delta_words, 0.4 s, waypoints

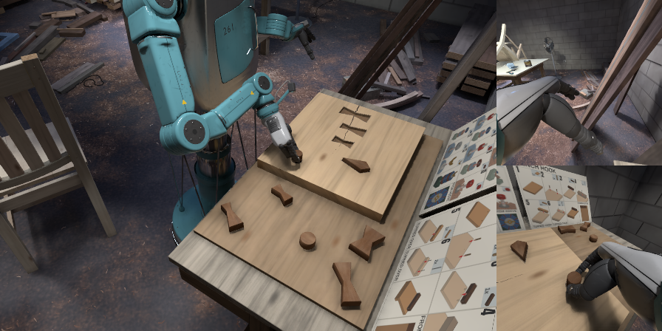R 135 721 773, 52 86 0, 1 0 -100, 14, tips 15 26 124, 15 65 126, 7 45 62. L 236 648 1284, 64 77 3, -11 12 -99, 96, tips 15 12 123, 21 -106 124, 4 -106 125. Base. Camera 793, 0 70 71, 100 1 0

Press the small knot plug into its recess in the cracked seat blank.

R down 6 close 14t501515496i502485496m500500500 B500500500
